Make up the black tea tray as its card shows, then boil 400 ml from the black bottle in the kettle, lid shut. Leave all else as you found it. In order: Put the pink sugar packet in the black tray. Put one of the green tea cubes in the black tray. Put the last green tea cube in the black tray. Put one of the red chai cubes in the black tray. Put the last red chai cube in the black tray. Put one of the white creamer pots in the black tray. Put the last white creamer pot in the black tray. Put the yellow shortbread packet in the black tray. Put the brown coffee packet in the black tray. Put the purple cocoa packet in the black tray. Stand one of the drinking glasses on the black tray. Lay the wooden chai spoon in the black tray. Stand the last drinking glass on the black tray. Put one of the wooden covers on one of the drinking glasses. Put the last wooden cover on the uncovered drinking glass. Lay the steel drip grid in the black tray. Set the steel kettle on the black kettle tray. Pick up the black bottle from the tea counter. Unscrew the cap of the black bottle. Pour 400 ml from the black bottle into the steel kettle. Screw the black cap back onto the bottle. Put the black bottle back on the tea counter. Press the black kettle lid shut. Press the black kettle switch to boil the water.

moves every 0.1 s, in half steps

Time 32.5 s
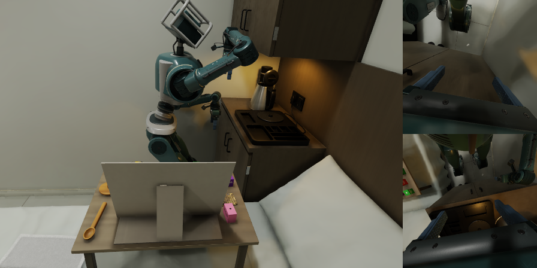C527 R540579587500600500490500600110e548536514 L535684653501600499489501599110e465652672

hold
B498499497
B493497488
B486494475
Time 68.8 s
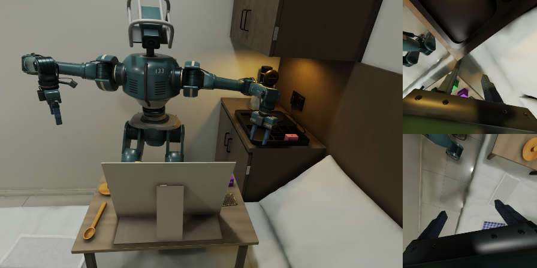C527 R356611487500600500558500419110e309570543 L572631499489599488568499427054e571590581

L404522451510550489500e517474429
L393530445510554489500e515468409
L392534442508552490500
L397540444506548490500
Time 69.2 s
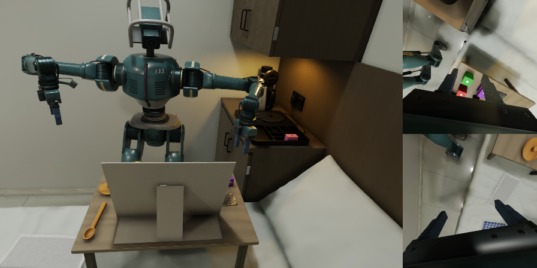C527 R356611487500600500558500419110e309571543 L552637489494600497540500408054e575583563

L409538452504540491500
L430536462502528493500
L459532478499516496500
L483522490498508499500
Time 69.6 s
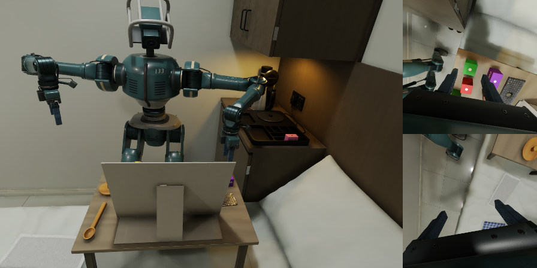C527 R356611486500600500558500419110e309570543 L537645481500600500519500402054e573579546

hold
hold
hold
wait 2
L500506500
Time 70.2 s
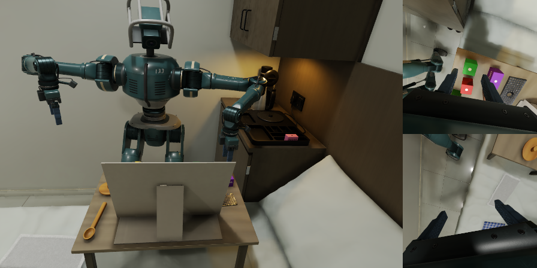C527 R356611487500600500558500419110e309570543 L537646481500600499518500402054e573579545

L500514500
L502526499502502499500
L502534499
L500538500500502500500
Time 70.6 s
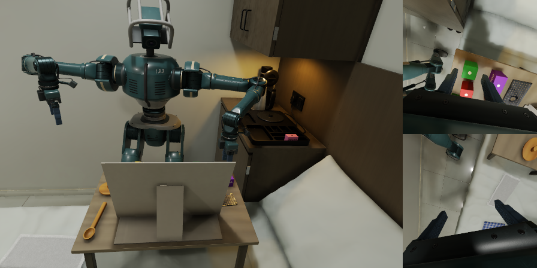C527 R356611487500600500558500419110e309570543 L537652480500600500517500401054e573579544

L500536500498502501490e498500494
L500528500e498498494
L500518500500500500500e499498496
L500508500e499500498
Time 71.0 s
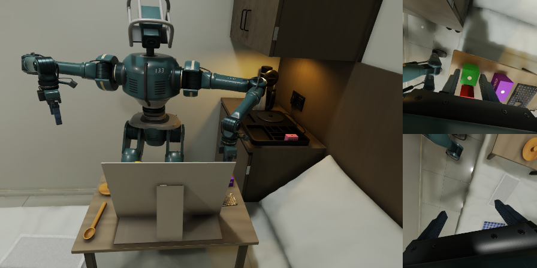C527 R356611487500600500558500419110e308570543 L537657480500600500517500401044e573579543

Le500500500
hold
hold
L500500500500500500489
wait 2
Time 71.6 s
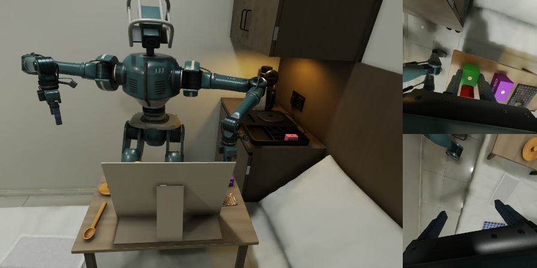C527 R356611487500600500558500419110e308570543 L537657480500600500517500401034e573579543

hold
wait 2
L500486500
L502468501
L512442505500496500500
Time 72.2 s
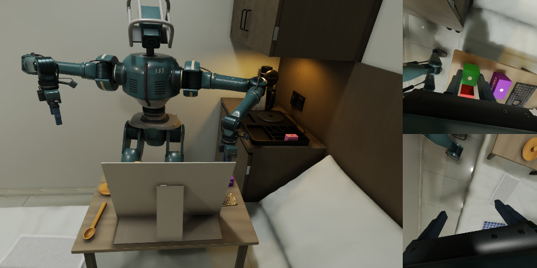C527 R356611487500600500558500419110e308570543 L537654481500600500517500401034e573579544

L525424516500488500500
L553424536500476500500
L580436551500466500500e508524593
L598444565500458500500e502536603
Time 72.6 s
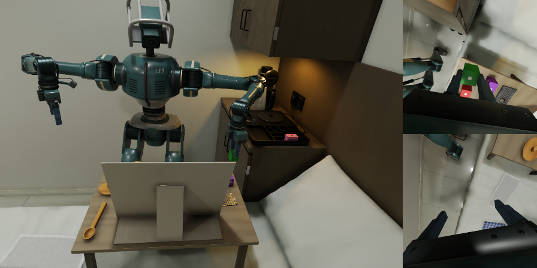C527 R356611487500600500558500419110e308570543 L547639487500600499532500405034e575581558

L605448570502454499500e496542594
L608450571502452499500e489538586
L608456573502452499500
L608462573502452499500e486506566
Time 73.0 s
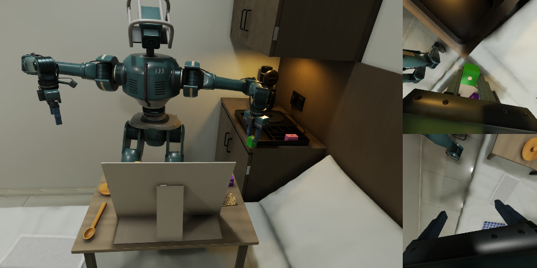C527 R356611486500600500558500419110e309570543 L570628502499600500561500421034e573589576

L601470569501454498500e488482557
L580476553501462498500e491474544
L560482538501472498500e494474526
L547486529499478498500e495478520
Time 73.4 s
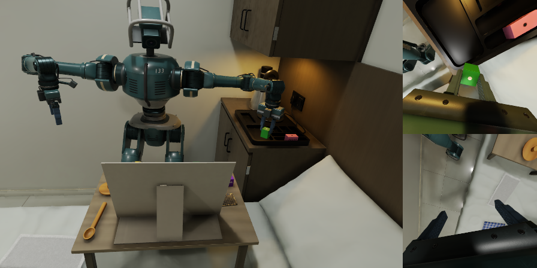C527 R356611487500600500558500419110e308570543 L585624514499600500579501439034e570585586

L547488531499478498500e495474520
Re500500500 L566486545500470500500e492460525
L587482562502460499500e491464521
L604480572501454498500e492482519
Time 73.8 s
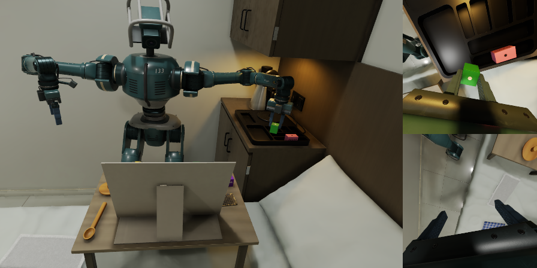C527 R356611487500600500558500419110e308571543 L600620524499600500592501460034e569578591

L611484576499454498500
L615488577499454498500
L613494578501456498500
L606500572501462498500
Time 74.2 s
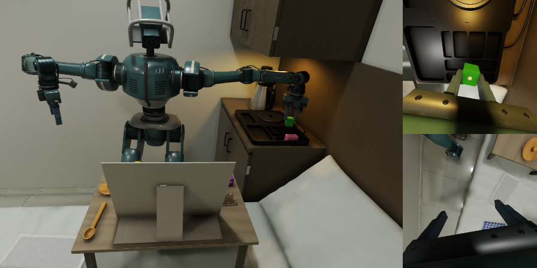C527 R356611487500600500558500419110e308570543 L624617540499600500600501492034e569576590

L590506561501470498500e516500459
L563514541501478498500
L535518522501488498500
L515512509
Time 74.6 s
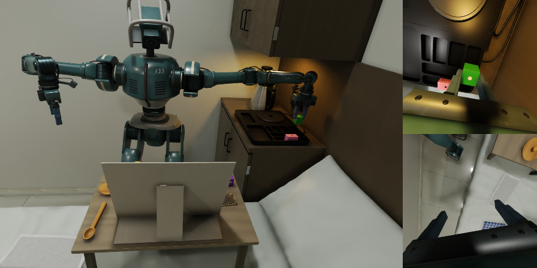C527 R356611487500600500558500419110e308570543 L638620550500600500600500509034e571576583

hold
L499502498500500500500
hold
L500500500
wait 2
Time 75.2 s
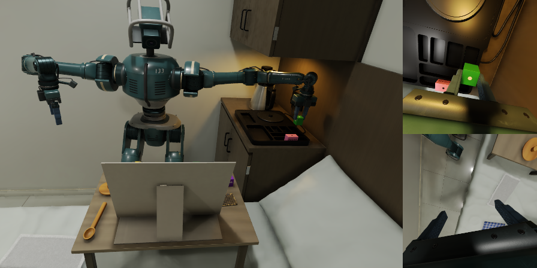C527 R356611487500600500558500419110e308570543 L638621550500600500600500510034e572576583

hold
L500506500500498500500
L499516498
L499530498
L500538500500498500500
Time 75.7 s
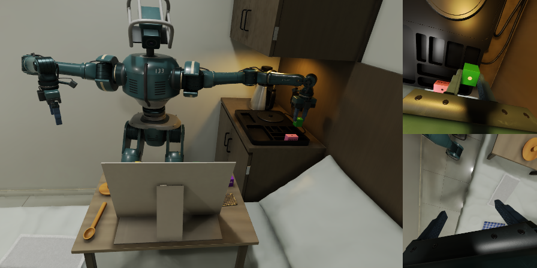C527 R356611487500600500558500419110e308570543 L638623550500600500599500511034e571577583

L500538500
L500534500
L500530500
L501526502
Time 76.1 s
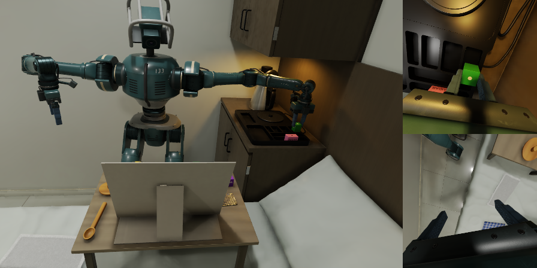C527 R356611487500600500558500419110e308570543 L638631550500600500599500511034e571579584

L500522500
L501516502
L500508500
hold
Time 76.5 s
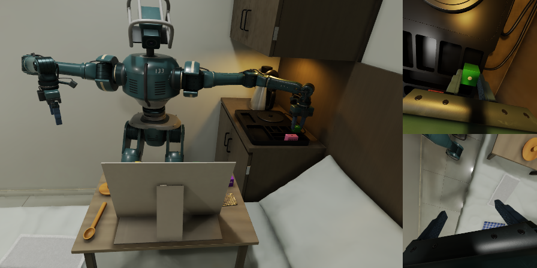C527 R356611487500600500558500419110e308570543 L638635550500600500599500512034e571579584

hold
L500500500500500500506
hold
hold
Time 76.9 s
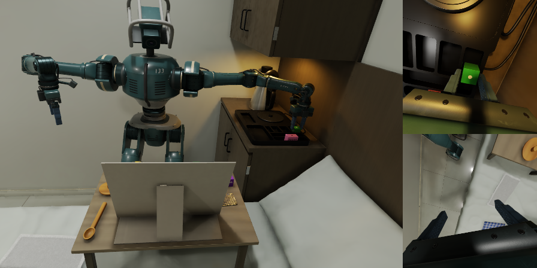C527 R356611487500600500558500419110e308570543 L638635550500600500599500512040e571579584

hold
L500498500
L500484500
L499470498
L493464496500504500500
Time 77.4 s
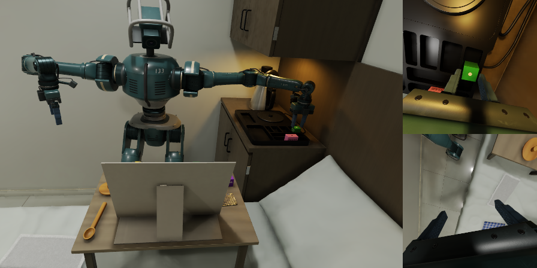C527 R356611487500600500558500419110e308570543 L638631549500600500599500511040e571578584

L479466489498508501500e498500515
L452478475498516501500e490506534
L425492460496526501500
L399500448496536501500
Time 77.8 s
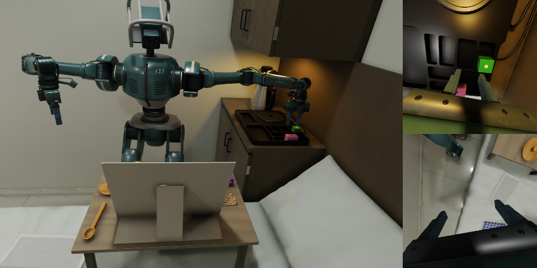C527 R356611487500600500558500419110e309570543 L627627543500600498600500497040e569579590

L382502438495540503513
L378504431493544504500e487508530
L379506424493546504500e493514512
L380508420493548506500e503510495
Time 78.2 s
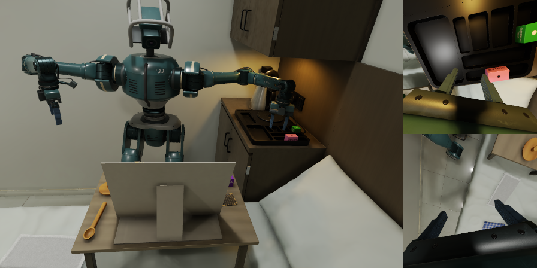C527 R356611487500600500558500419110e309571543 L601627529498600495594500465053e566580597

L381510417495548505500e509508479
L392512419495546505500e515506469
L406512425495542505500e517502462
L429510442495532505500e515500463
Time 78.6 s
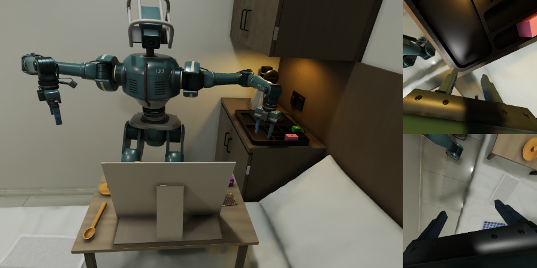C527 R356611487500600500558500419110e309570543 L580629513494600493578501438053e569581591

L448508458497524505500e511504470
L455506464499520502500
L450508457497524503500
L426512445497532505500
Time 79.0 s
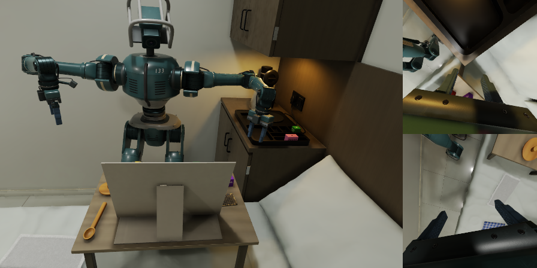C527 R356611487500600500558500419110e308570543 L571631506491599492569501427053e571581585

L402516435497540505500
L385518433495542505500
L376520437495542505500
L370522447497540505500
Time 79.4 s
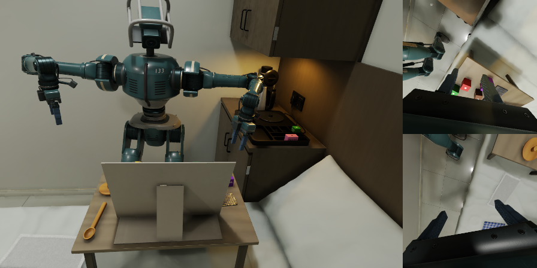C527 R356611487500600500558500419110e308570543 L545635490485599494541501409053e574580569

L369522456497538505500
L366524463497534505500
L368524470497532505500
L376526477499528504500
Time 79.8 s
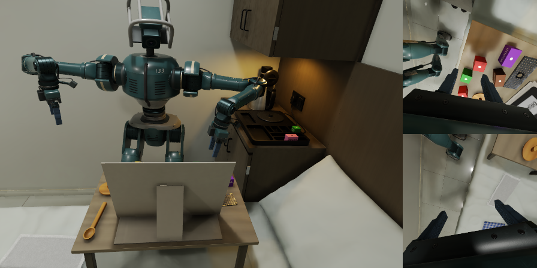C527 R356611487500600500558500419110e308570543 L517640483481598497517500401053e574580547

L395526480499524504500e476504409
L430526485499516502500e481500437
L463522491499508502500
L485514498
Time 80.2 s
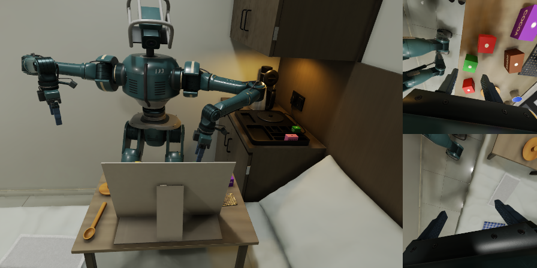C527 R356611487500600500558500419110e308571543 L504645481480598499507500400053e570581533

hold
hold
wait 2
L500506500500502500500
L501514502
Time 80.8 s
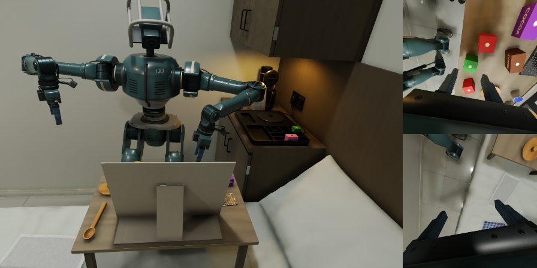C527 R356611487500600500558500419110e309571543 L504646481479598499507500400053e569582532

L501526502500502500500
L502534501500502500500
L502538501500502500500
L501536502500502500490
